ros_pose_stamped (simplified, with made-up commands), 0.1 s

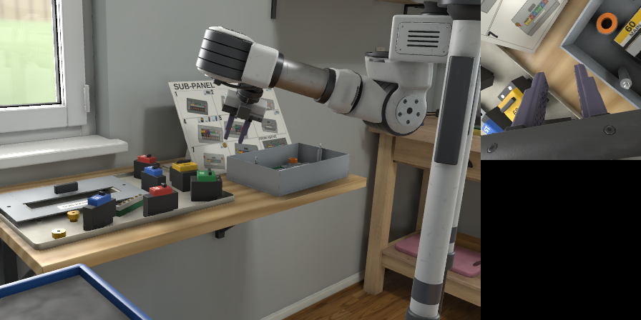R 680 -150 137, 36 -12 -93, -84 -48 -26, 30. Base. Camera 58 1036 407, 44 -87 -24, -89 -46 4
pose: {position: {x: 0.6796, y: -0.1496, z: 0.1365}, orientation: {x: -0.841, y: 0.506, z: -0.189, w: 0.041}}
gripper: {position: 0.0303}
base: {forward: 0.0000, left: 0.0000, turn_left: 0.000}

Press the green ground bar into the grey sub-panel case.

pose: {position: {x: 0.6993, y: -0.0906, z: 0.1355}, orientation: {x: -0.821, y: 0.538, z: -0.176, w: 0.071}}
base: {forward: 0.0001, left: -0.0001, turn_left: 0.000}
